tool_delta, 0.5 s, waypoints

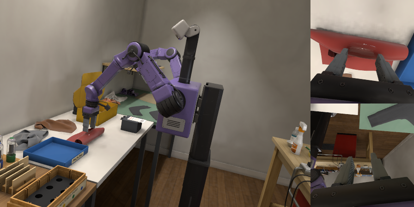R -22 256 1879, 65 75 -11, 1 14 99, 40. L -287 481 1290, 0 100 0, -26 0 -97, 66. Base. Camera 554, 4 22 98, 99 -17 0

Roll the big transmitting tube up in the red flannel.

R500500500 L530500505500500500500 B500500500
